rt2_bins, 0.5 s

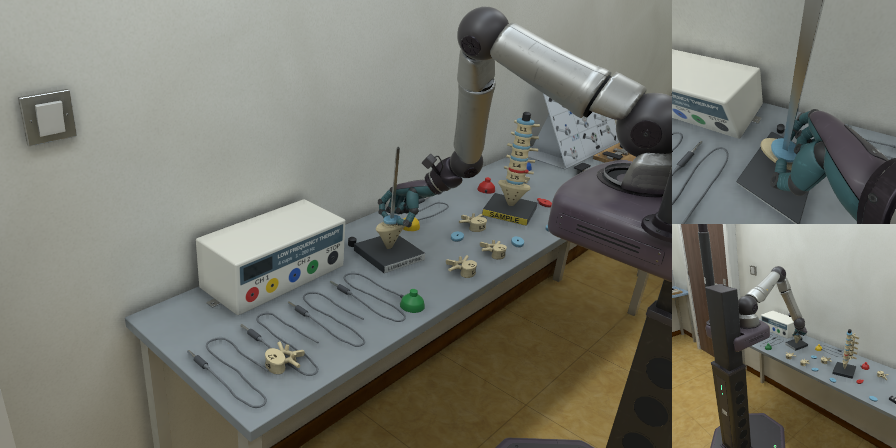R 580 65 94, 2 51 -86, 100 -3 0, 17, tips 17 25 106, 17 69 108, 6 44 66, -10 42 58, -22 40 53. Base. Camera -314 1163 817, 62 -63 -46, -70 -72 4

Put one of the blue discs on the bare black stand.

0 128 128 128 128 128 128 181 127 122 128 127 136 127 128 128 133 128 126 131 128 128 129 128 128 128
